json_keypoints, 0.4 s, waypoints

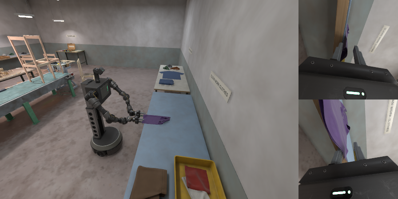R 724 -131 17, 100 0 0, 0 0 100, 34. L 713 13 18, 100 1 0, 0 0 100, 33. Base. Camera 1011 -1486 1180, -13 85 -50, 99 16 2
{"right": {"points": [604.0, -131.3, 17.1, 724.0, -130.8, -9.8, 724.0, -130.9, 43.8]}, "left": {"points": [593.1, 11.9, 17.6, 713.0, 12.7, 44.4, 713.1, 12.7, -9.1]}, "base": [0.0, 0.0, 0.000]}

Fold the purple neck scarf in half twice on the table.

{"right": {"points": [605.4, -130.8, 7.6, 725.1, -130.3, -10.2, 725.6, -130.5, 22.1]}, "left": {"points": [593.1, 12.0, 8.1, 713.2, 12.6, 23.1, 712.9, 12.5, -9.1]}, "base": [0.1, 0.0, 0.000]}
